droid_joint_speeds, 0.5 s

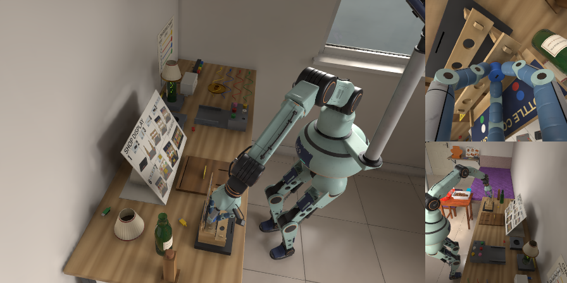R joints -34 51 64 -22 50 64, 592 338 142, 28 -8 -96, 91 -30 29, 18, tips 0 -16 147, 15 8 147, -15 9 146. Torso joints 291. Base. Camera 793 870 971, -22 -72 -66, -97 22 9

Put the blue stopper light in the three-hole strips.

[0.00, 0.02, -0.01, 0.00, -0.02, 0.01, 0.98, 0.000, 0.000, 0.000, 0.000, 0.000, 0.000, 0.000, 0.000, 0.000, 0.000, 0.000, 0.000, 0.000]
